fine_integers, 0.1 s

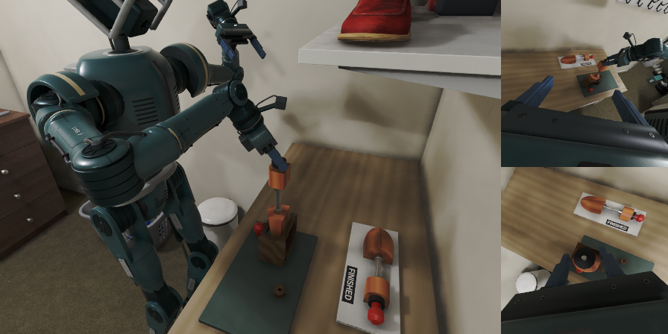R 472 10 315, 43 33 -84, 62 -78 1, 54. L 257 285 509, 72 -41 -56, -44 -89 10, 110. Base. Camera 698 -606 686, -38 77 -51, 90 43 -3
47192,983,31511,-26931,-9409,-8065,5393,25709,28482,50887,24945,-5087,12779,11000,0,0,0

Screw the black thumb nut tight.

47196,988,31674,-26872,-9862,-8074,5393,25707,28481,50886,24946,-5088,12779,11000,-2,-2,0
